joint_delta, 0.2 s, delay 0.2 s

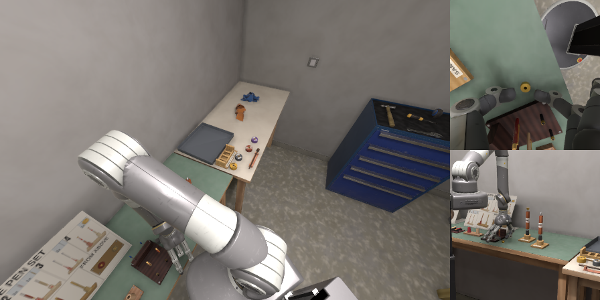R joints -38 52 -4 130 -56 -4 -91, 353 204 887, 0 0 -100, -100 -9 0, 32, tips 0 -29 158, 30 125 157, 0 26 160, -30 124 157. Torso joints 965. Base. Camera 10 118 1834, 60 -33 -73, -48 -88 0

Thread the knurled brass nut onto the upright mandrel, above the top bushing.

R463536465489530457508495t500502499i500497503m500498500r500496504 B500500500
